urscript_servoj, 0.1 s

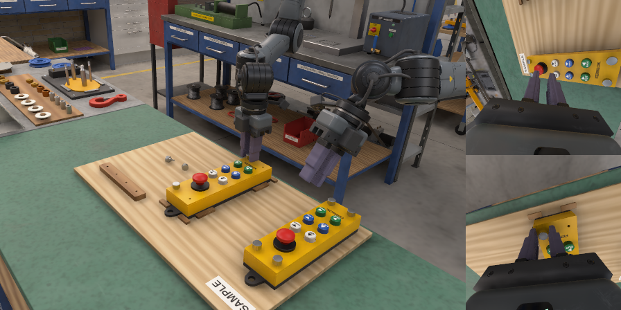R joints 10 -5 -35 78 -34 -88 62, 383 41 73, 1 0 -100, -13 99 0, 24. L joints -17 21 10 116 -46 -60 132, 429 330 173, 53 1 -85, -84 16 -52, 18. Torso joints 652. Base. Camera 911 820 565, -46 -75 -47, -87 50 5
servoj([0.1707, -0.0953, -0.6123, 1.3645, -0.5965, -1.5420, 1.0842]) # right
rq_move(189) # right
servoj([-0.2920, 0.3667, 0.1738, 2.0297, -0.7942, -1.0449, 2.2962]) # left
rq_move(205) # left
set_torso([0.652])
set_base([0.000, 0.000, 0.0000])

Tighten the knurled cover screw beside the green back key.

servoj([0.2266, -0.1034, -0.5839, 1.3052, -0.9161, -1.5187, 0.8800]) # right
servoj([-0.2899, 0.3647, 0.1775, 2.0322, -0.8043, -1.0477, 2.3021]) # left
set_torso([0.650])
set_base([0.000, 0.000, 0.0002])
